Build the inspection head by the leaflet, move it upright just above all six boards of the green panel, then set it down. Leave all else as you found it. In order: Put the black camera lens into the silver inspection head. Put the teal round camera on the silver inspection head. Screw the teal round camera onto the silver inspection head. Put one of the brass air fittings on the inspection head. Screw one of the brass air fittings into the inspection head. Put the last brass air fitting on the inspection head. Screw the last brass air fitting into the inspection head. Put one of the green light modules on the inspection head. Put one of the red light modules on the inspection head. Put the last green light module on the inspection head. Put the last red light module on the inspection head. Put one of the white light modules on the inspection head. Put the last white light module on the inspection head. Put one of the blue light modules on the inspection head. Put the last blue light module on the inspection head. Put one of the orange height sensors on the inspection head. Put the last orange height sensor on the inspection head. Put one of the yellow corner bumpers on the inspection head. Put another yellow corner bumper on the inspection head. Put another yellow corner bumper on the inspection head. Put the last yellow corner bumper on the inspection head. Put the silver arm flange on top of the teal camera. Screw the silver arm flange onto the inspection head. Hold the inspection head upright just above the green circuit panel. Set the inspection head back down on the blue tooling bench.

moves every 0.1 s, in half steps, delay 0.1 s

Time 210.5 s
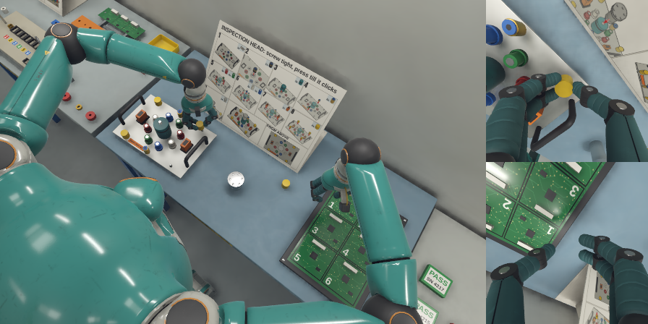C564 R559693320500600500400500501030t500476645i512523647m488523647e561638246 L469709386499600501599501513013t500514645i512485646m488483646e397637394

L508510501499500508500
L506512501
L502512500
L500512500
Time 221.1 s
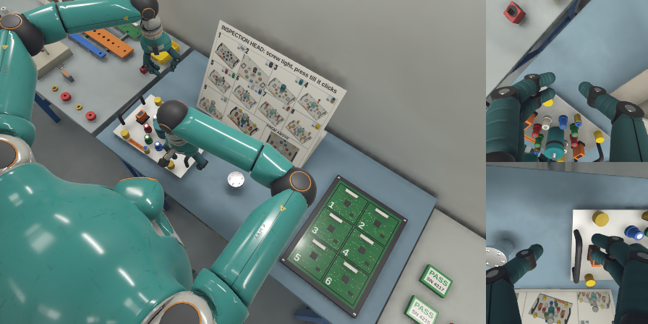C564 R466697347498600504414496550063t500460645i512539646m488539646e530647305 L436698432500600500599500513030t500524645i512477646m488477646e373631393

R610516472494494499500
R602520473494496499500
R578524481
R551526488
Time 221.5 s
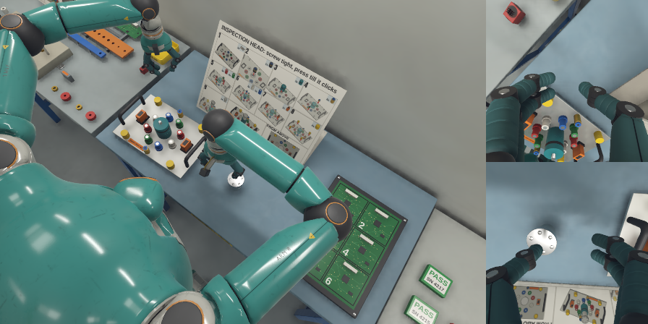C564 R490700341499600501412499547063t500459645i512540646m488540646e545648289 L437698432500600501599500513030t500524645i512477646m488477646e373631393

R523518494
hold
hold
hold
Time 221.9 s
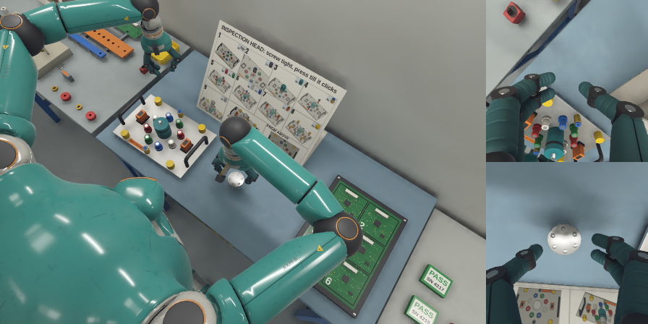C564 R497704339500600500412500547063t500459645i512540646m488540646e548649284 L437698432500600501599500513030t500524645i512477646m488477646e373631393

R500500500
R502506498500498500500
R503514492
R504524490
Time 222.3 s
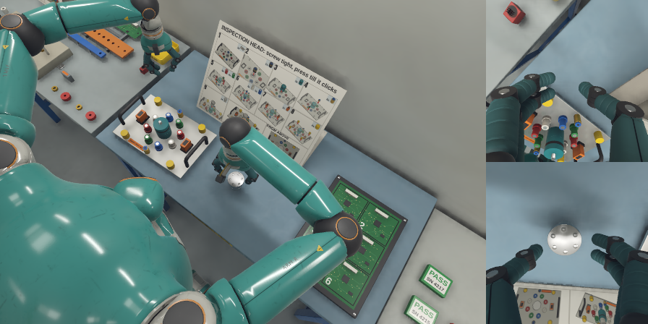C564 R497705339500600500411500546063t500459645i512540646m488540646e548650284 L437698432500600501599500513030t500524645i512477646m488477646e373631393

R503530494
R502534498t500502500i500498500m500498500
R500536500t500510499i500493499m500493499
R500530500t500507500i500493500m500493500
